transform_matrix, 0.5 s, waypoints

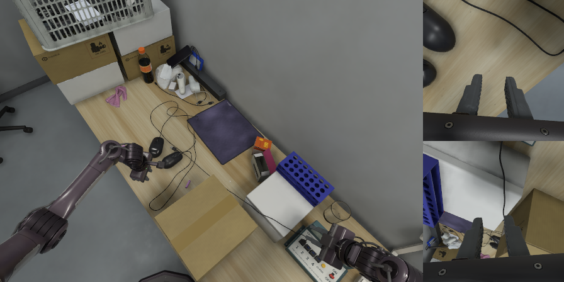R 408 -482 249, 44 40 -81, -89 31 -33, 26. L 565 149 98, 10 -3 -99, -99 5 -10, 28. Base. Camera 185 -162 1080, 52 6 -85, 18 -98 3
right matrix: -0.119 -0.891 0.438 0.408 -0.863 0.311 0.398 -0.482 -0.491 -0.331 -0.806 0.249; gripper: 0.026
left matrix: -0.055 -0.994 0.097 0.565 -0.998 0.053 -0.031 0.149 0.025 -0.099 -0.995 0.098; gripper: 0.028
base: 0.000 0.000 0.000

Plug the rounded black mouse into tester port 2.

right matrix: 0.402 -0.754 0.519 0.478 -0.878 -0.157 0.453 -0.321 -0.260 -0.637 -0.725 0.302
left matrix: -0.005 -0.998 0.061 0.562 -1.000 0.005 0.000 0.151 0.000 -0.061 -0.998 0.090
